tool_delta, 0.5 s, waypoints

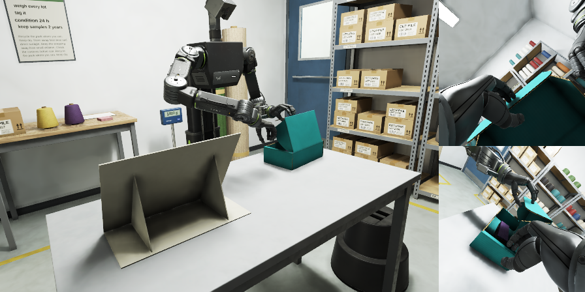R 188 342 1193, 19 97 13, 79 -23 57, 22, tips 13 22 105, 17 56 105, 3 57 106, -10 57 102, -23 58 92. L 314 275 1315, 46 49 -74, -26 87 42, 33, tips 13 -17 105, 17 -62 105, 3 -62 105, -10 -63 102, -23 -65 92. Base. Camera 1281, -2 29 96, 100 5 0

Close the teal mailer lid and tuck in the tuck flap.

R459513491501500501501t500500500i500501500m500500500r500500500l500500500 L502516492496499499498t500500500i500500500m500505499r500500500 B500500500
